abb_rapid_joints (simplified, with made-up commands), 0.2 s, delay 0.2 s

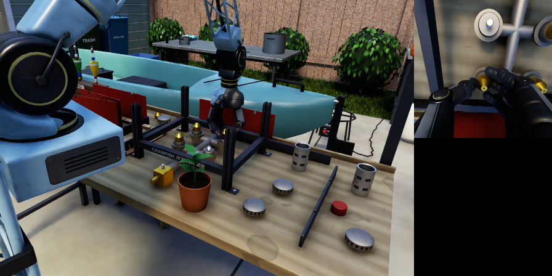R joints 3 42 9 109 -12 29 -91, 687 50 97, 0 1 -100, -27 96 1, 23, tips 0 -22 176, 30 12 176, 0 24 179, -30 11 176. Torso joints 669. Base. Camera -96 -614 544, 65 63 -42, 71 -71 3
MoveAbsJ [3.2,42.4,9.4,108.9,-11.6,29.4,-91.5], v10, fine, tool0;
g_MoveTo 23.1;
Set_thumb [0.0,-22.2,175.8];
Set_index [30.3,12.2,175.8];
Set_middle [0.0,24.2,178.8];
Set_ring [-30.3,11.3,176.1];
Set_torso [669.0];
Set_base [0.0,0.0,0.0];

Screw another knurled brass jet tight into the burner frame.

MoveAbsJ [-6.6,41.8,-2.7,109.4,4.4,28.5,-53.5], v300, fine, tool0;
g_MoveTo 8.6;
Set_thumb [0.0,-10.8,171.8];
Set_index [30.3,12.1,175.9];
Set_middle [0.0,6.8,173.6];
Set_ring [-30.3,12.1,176.2];
